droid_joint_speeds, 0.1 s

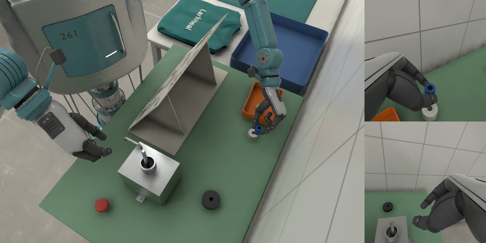R joints 57 23 -32 118 44 -99 65, 491 -74 328, 2 47 -88, 100 -3 0, 10, tips 16 29 125, 15 65 125, 6 44 74. L joints 43 67 -67 81 109 -14 15, 527 376 67, 19 -62 -76, -96 -30 0, 7, tips 16 -31 124, 16 -60 125, 7 -45 62. Torso joints 400. Base. Camera 798 -51 840, -46 24 -85, 48 88 -1

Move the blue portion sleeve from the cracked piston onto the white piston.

[0.00, 0.00, 0.00, 0.00, 0.00, 0.00, 0.00, 0.90, 0.000, 0.000, 0.000, 0.000, 0.000, 0.000, 0.000, 0.000, 0.000, -0.01, 0.00, 0.01, 0.00, 0.02, 0.00, -0.02, 1.00, 0.000, 0.000, 0.000, 0.000, 0.000, 0.000, 0.000, 0.000, 0.000, -0.001, 0.000, 0.000, 0.00]
